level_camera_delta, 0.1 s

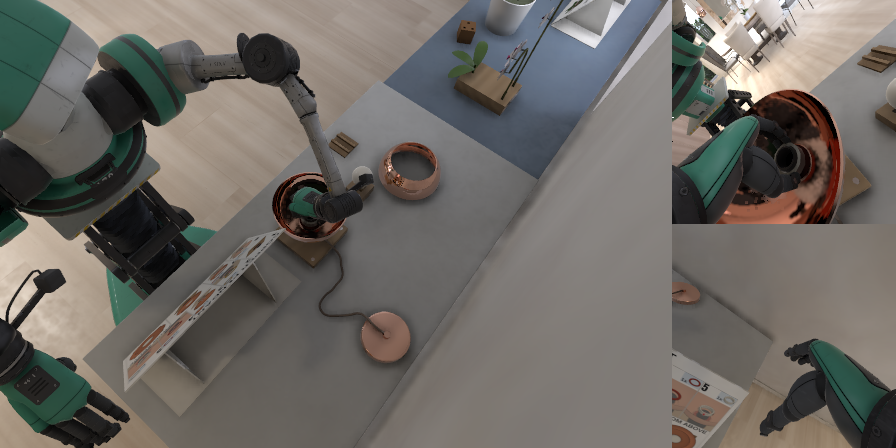R -319 724 68, 1 100 0, 78 -1 -63, 96, tips 15 -12 123, 21 106 124, 4 106 125, -13 107 122, -28 104 102. L -1 986 525, -1 100 0, 73 0 -68, 44, tips 17 -17 124, 25 -76 125, 7 -77 125, -10 -43 56, -22 -42 50. Base. Camera 1100, 6 89 45, 100 -6 0

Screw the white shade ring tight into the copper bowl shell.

R500501499500500500500t500500500 L499500496499499500486t499497500i500502500m500502500r500500500l501501500 B500500500
